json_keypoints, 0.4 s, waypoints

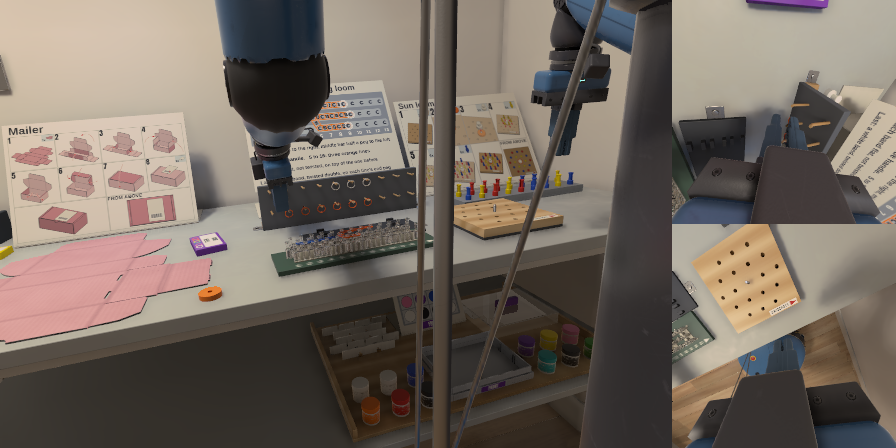R 435 -187 163, 14 0 -99, 0 -100 0, 2. L 563 324 73, 42 7 -91, 86 28 42, 12. Base. Camera -223 172 250, 96 4 -28, 2 -100 -8
{"right": {"points": [417.9, -186.5, 282.1, 434.6, -176.0, 163.2, 434.7, -197.5, 163.3]}, "left": {"points": [513.0, 316.2, 181.3, 577.1, 328.5, 79.3, 549.4, 319.6, 65.8]}, "base": [0.0, 0.0, 0.000]}

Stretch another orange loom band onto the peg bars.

{"right": {"points": [417.8, -186.6, 282.0, 434.6, -173.9, 163.2, 434.7, -199.7, 163.3]}, "left": {"points": [537.5, 324.7, 164.5, 602.1, 337.0, 62.8, 574.6, 327.8, 49.3]}, "base": [0.0, -0.1, 0.000]}
